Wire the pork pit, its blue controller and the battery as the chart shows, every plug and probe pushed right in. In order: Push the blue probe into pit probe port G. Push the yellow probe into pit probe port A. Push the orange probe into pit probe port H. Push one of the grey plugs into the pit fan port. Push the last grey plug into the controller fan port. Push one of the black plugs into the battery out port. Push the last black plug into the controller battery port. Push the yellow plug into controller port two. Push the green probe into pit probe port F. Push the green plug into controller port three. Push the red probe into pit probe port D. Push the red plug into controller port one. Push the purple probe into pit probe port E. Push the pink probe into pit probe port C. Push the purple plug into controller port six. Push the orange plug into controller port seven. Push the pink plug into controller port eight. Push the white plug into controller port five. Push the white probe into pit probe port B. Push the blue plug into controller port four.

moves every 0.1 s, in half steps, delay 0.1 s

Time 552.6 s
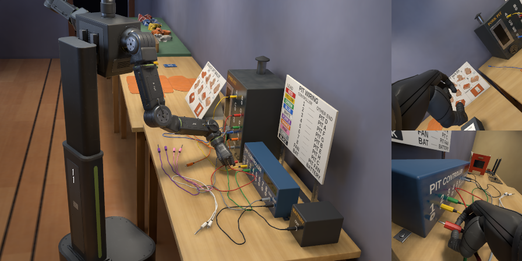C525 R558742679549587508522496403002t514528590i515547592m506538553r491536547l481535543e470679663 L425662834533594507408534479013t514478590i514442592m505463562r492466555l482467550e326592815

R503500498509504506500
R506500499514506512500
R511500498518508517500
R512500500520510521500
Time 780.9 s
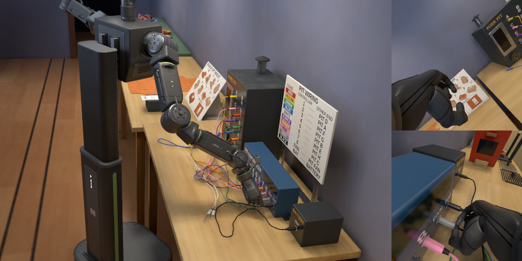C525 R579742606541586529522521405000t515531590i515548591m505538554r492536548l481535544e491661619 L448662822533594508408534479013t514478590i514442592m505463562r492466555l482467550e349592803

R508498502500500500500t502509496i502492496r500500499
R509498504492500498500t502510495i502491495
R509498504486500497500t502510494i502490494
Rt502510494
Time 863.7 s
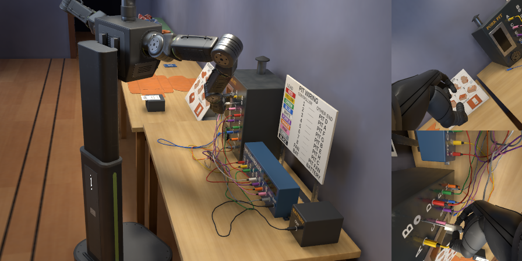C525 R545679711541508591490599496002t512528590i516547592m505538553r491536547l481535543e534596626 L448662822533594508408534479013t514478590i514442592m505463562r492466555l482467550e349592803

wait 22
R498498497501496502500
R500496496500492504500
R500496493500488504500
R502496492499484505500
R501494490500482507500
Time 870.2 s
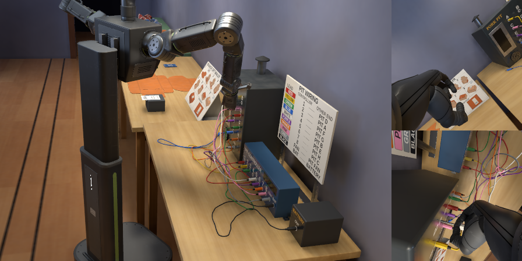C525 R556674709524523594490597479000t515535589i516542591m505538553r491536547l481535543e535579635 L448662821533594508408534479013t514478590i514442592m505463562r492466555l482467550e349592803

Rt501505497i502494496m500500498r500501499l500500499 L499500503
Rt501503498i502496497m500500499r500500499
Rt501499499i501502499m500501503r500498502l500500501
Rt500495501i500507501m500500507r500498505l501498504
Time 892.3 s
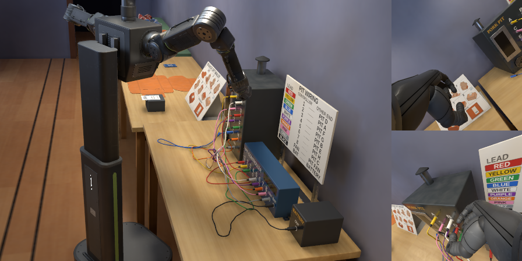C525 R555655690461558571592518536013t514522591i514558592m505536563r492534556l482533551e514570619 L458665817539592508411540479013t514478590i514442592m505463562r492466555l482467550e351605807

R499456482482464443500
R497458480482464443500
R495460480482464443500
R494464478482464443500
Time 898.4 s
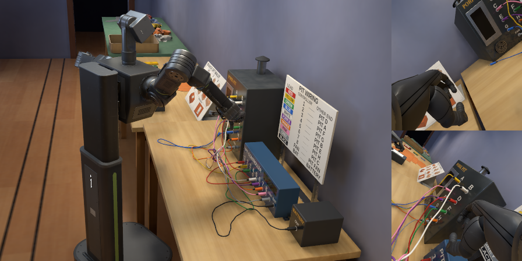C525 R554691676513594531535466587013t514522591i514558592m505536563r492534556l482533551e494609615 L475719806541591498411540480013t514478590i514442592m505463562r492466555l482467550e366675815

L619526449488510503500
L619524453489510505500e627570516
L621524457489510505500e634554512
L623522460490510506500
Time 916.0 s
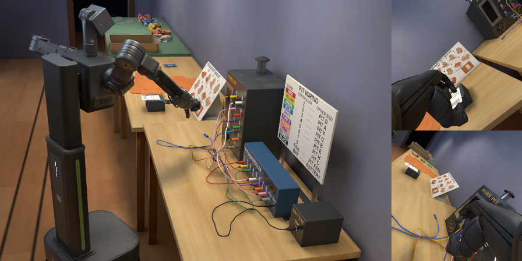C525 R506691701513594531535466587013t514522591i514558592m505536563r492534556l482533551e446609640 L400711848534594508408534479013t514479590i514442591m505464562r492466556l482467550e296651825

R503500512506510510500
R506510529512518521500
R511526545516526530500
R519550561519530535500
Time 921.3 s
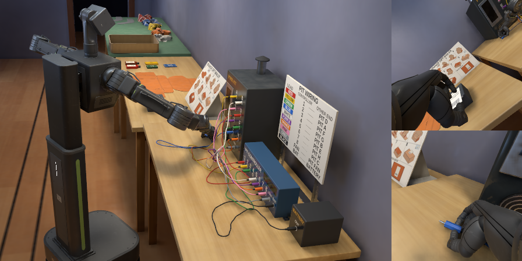C525 R530751769477587544588499548003t515527590i515548591m505536559r492534553l483533548e494684674 L400711848534594508408534479013t514479590i514442591m505464562r492466556l482467550e296651825

Rr500500498l500501499
Rl500501499
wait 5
R497490499501502502500t500505498i501495497
R494482501501504502500t500508497i501492496m500501498r500501498l500501499
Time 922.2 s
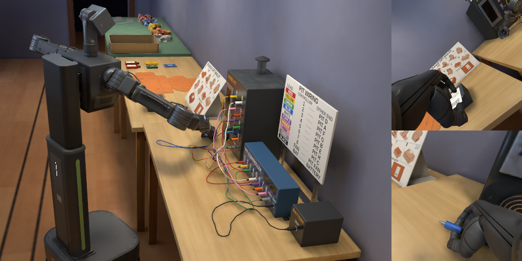C525 R530751769476587544588499548003t515526590i515548592m505536557r492534551l482533546e494684674 L400711848534594508408534479013t514479590i514442591m505464562r492466556l482467550e296651825

R489464502499510503500m500500497l500500498e501486490
R483448499499516503500t501508497r500500498l500500498
R479426492500526504500m500500498r500500498l500501498
R473410479500534504500t502510496i502491495l500501499
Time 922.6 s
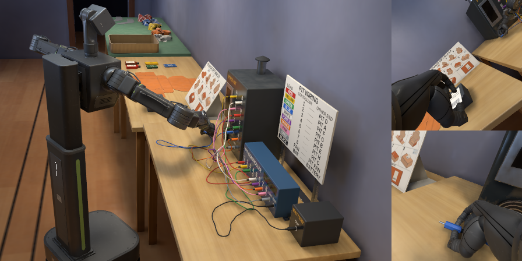C525 R528744769479586546591501541002t514527590i515547592m506537554r492535549l482534544e494681671 L400711848534594507408534479013t514479590i514442591m505464562r492466556l482467550e296651825

R469400460500544504500t501511495i502489494m500501499l500501499
R465400439499550505500t502513494i503488493m500501499r500501499
R461408416499550505500t502514493i502487492
R460418400499550505500t503516492i502485490
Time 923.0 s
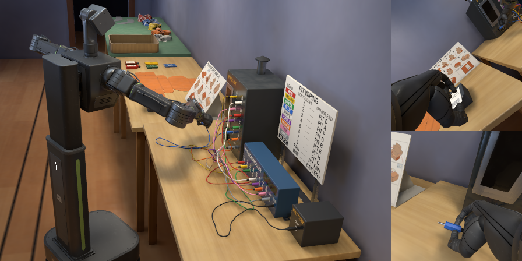C525 R523728761489586550599504516002t514527590i515547592m505538553r492536548l482535543e492675662 L400711848534594507408534479013t514479590i514442591m505464562r492466556l482467550e296651825

R460430388500546507500t503516491
R464440379498544508500
R468448374499542510500
R475452370499540510500
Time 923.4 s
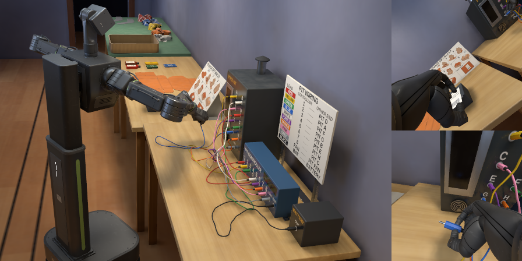C525 R518717742499586551599507490002t515528590i516547592m505538553r492536547l482535543e485661649 L400711848534594507408534479013t514479590i514442591m505464562r492466556l482467550e296651825

R484458369501538509500
R492462367501538509500e416402434
R501464366501538509500e409406443
R507466365501538509500
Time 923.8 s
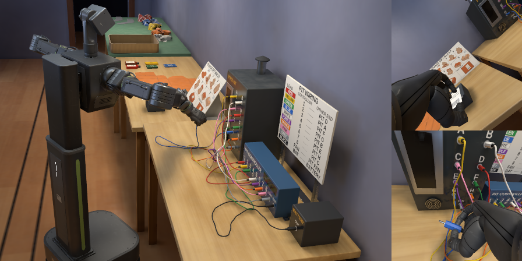C525 R516710721506586551594512468002t515528590i516547592m505538553r492536547l482535543e473644637 L400711848534594507408534479013t514479590i514442591m505464562r492466556l482467550e297651825

R517468366501538509500
R524470366502536508500
R532470368501536506500
R538472369501536506500t501511495i502488493r499501499
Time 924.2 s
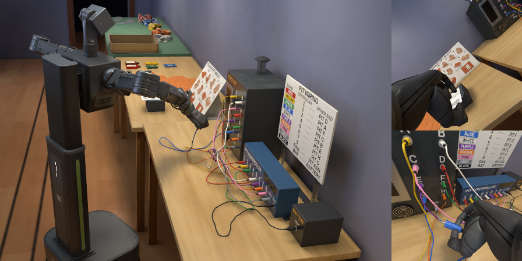C525 R520705699513585550585517450002t515528590i516547592m505538553r492536547l482535543e458631632 L400711848534594508408534479013t514479590i514442591m505464562r492466556l482467550e297651825

R547474373501536506500t501507498i501493496m500500499
R555478378500536504500
R564484382502536503500t501508496i501492495
R572492388501534502500
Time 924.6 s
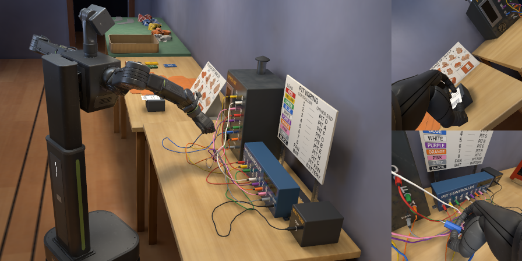C525 R529702679520585548572520434003t515527590i515547592m506538552r491537547l482535543e451625632 L400711848534594508408534479013t514479590i514442591m505464562r492466556l482467550e297651825

R581504395499534503500t501510495i502490494
R588516402498534501500t501512494i502489493e543528505
R591534412496534500500t502514493i503487492m500500501
R592552423495534499500t502515493i502486491
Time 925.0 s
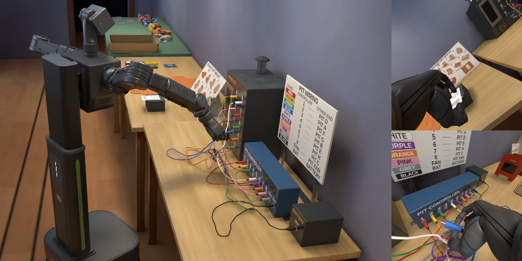C525 R543704662528585544558521422002t515528590i517547592m506538552r491537547l482535543e456627633 L400711848534594508408534479013t514479590i514442591m505464562r492466556l482467550e297651825

R586572438493534497500t503516492i502484489
R579590452491536496500t502516492i503485490
R566606467490536495500
R555616478490536495500
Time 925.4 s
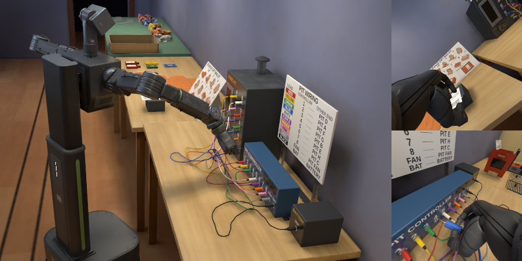C525 R557717653536587534542518411002t515528590i516547592m505538553r491537547l482535543e469639636 L400711848534594508408534479013t514479590i514442591m505464562r492466556l482467550e297651825

R543622490490534492500
R532618499493530492500
R519600505496524493500
R510572508497518495500
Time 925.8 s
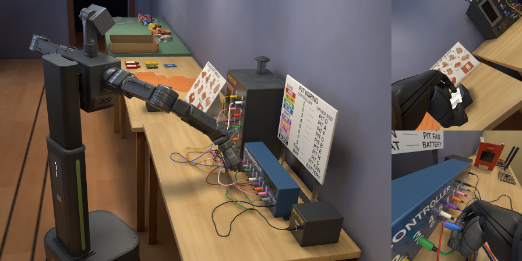C525 R564736651544586524527513405002t515528590i516547592m505538553r491537547l482535543e479654642 L400711848533594508408534479013t514479590i514442591m505464562r492466556l482467550e297651825

R504542507
R500520504498506497500
Rt502511495i502488493m500500499
R497500499t500508497i501492496
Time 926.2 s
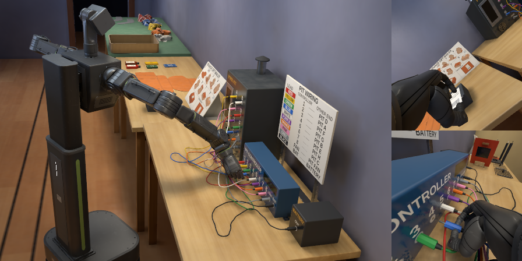C525 R565742652547586521522512403002t515528590i516547592m505538553r491537547l482535543e482658644 L400711848533594508408534479013t514479590i514442591m505464562r492466556l482467550e297651825

hold
hold
Ri502491495
R500498500501502502500
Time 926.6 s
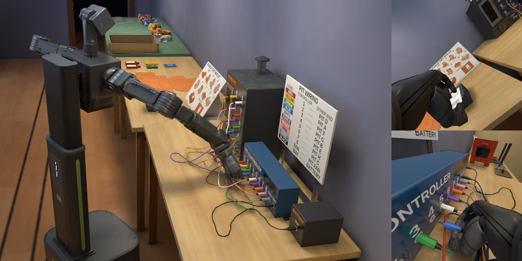C525 R565742651547586521522512403002t514528590i516547592m506538552r491537547l482535543e482658644 L400711848533594508408534479013t514479590i514442591m505464562r492466556l482467550e297651825

R501500502504504502500
R507500503508506505500
R509500504511510507500
R512500504512510509500
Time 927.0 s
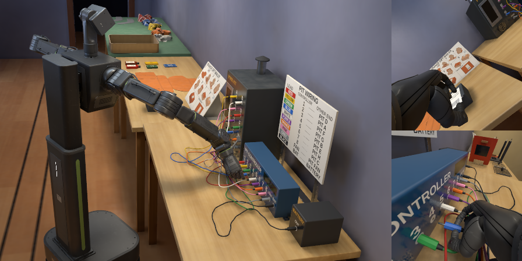C525 R566742652545586522519515403002t514528590i517547592m506538552r491537547l482535543e482659645 L400711848533594508408534479013t514479590i514442591m505464562r492466556l482467550e297651825

R511498503510510508500
R507498503509508506500
hold
hold
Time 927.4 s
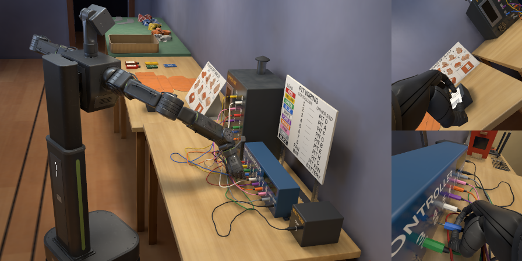C525 R567742653543587525513521403002t514528590i517547592m506538552r491537547l482535543e483660646 L400711848533594508408534479013t514479590i514442591m505464562r492466556l482467550e297651825

R500498500500500500500
hold
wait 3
R497500499500506500500
R497500499499510503500
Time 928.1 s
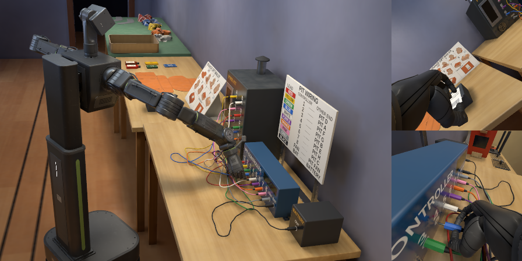C525 R567742653543587525513521403002t514528590i517547592m506538552r491537547l482535543e483661646 L400711848533594508408534479013t514479590i514442591m505464562r492466556l482467550e297651825

R497498499499514503500
R498498501499516503500
hold
hold
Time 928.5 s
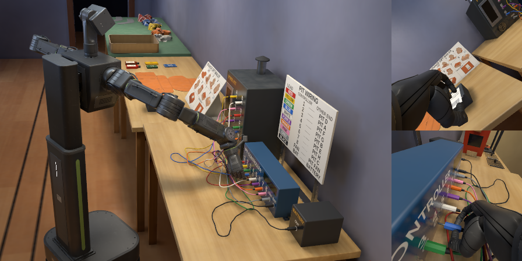C525 R567742653543588521505521402002t514528590i517547592m506538552r491537547l482535543e484662648 L400711848533594508408534479013t514479590i514442591m505464562r492466556l482467550e297651825

hold
hold
R499498498498502504500
R501500497497504507500
R503500498498504508500
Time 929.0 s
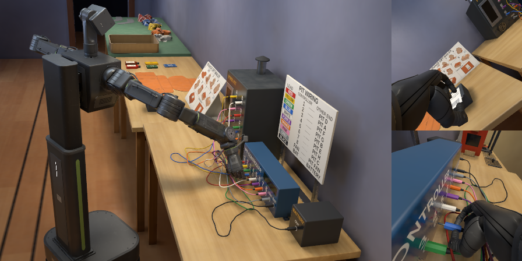C525 R567742652542588520503520402002t514528590i517547592m506538552r491537547l482535543e485663648 L400711848533594508408534479013t514479590i514442591m505464562r492466556l482467550e297651825

R506500499498504508500
R505500501
R507498500
R505498501
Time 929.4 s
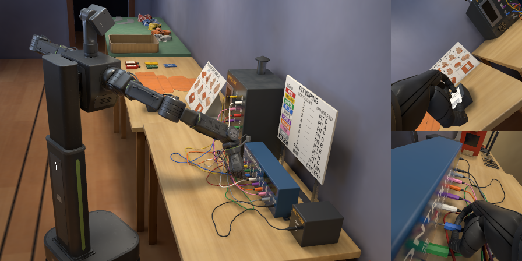C525 R568742652539590518500520402002t513528590i517547592m506538552r491537547l482535543e486665650 L400711848533594508408534479013t514479590i514442591m505464562r492466556l482467550e297651825

R505498501
Rt503509496i501490494
hold
Rt503511495i501489493m500500501
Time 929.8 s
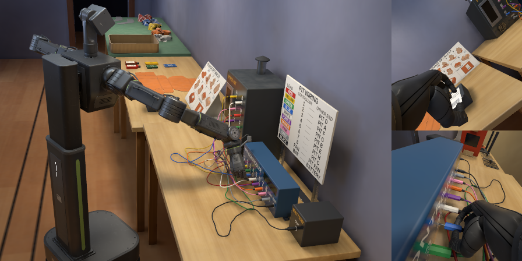C525 R569742652539590518500519402002t513528590i518547592m506538552r491537547l482535543e486665650 L400711848534594508408534479013t514479590i514442591m505464562r492466556l482467550e297651825

R500500500t503512494i500487492
Rt503514493i502486491
Rt503516492i503485490
Rt504517491i504483489
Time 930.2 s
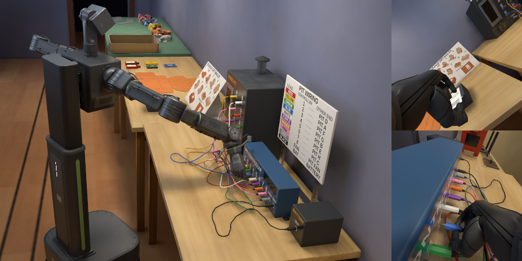C525 R569742653539590518500519402002t513528590i515547592m506538553r491537547l482535543e486665651 L400711848534594508408534479013t514479590i514442591m505464562r492466556l482467550e297651825

R497500499t503515492i503485490
R495500499t503510495i502489494m500500499
R491500496t503508497i502492496
R489500497
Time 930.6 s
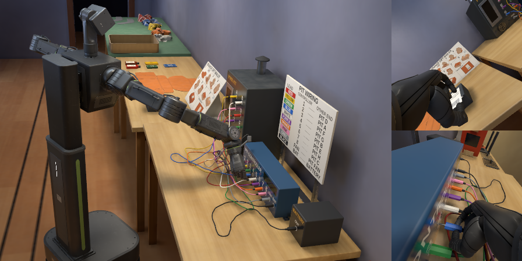C525 R569742652539590518500519402002t513528590i516547592m506538552r491537547l482535543e486665650 L400711848533594508408534479013t514479590i514442591m505464562r492466556l482467550e297651825

R489498497i501491495
R492498498
hold
hold
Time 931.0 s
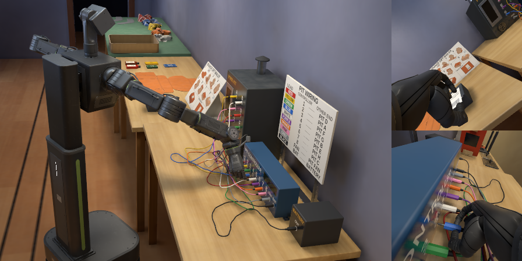C525 R568742652539590518500519402002t514527590i517547592m506538552r491537547l482535543e486664649 L400711848533594508408534479013t514479590i514442591m505464562r492466556l482467550e297651825

hold
R500500500499500503500
hold
R504500500499502503500
